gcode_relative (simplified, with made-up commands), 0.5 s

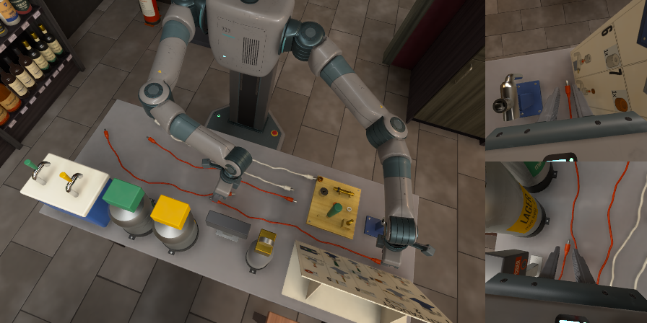R 651 100 78, 14 -24 -96, -99 -2 -14, 32. L 665 735 67, 5 31 -95, 100 -2 5, 32. Base. Camera 971 268 1081, -43 -11 -90, -33 94 4

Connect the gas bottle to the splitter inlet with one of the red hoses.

T1 G91 G1 X1.2 Y-0.1 Z-9.0 A-1.2 B0.1 C0.1 S31.9
T2 G91 G1 X1.7 Y0.0 Z-4.7 A0.3 B0.5 C0.1 S31.7
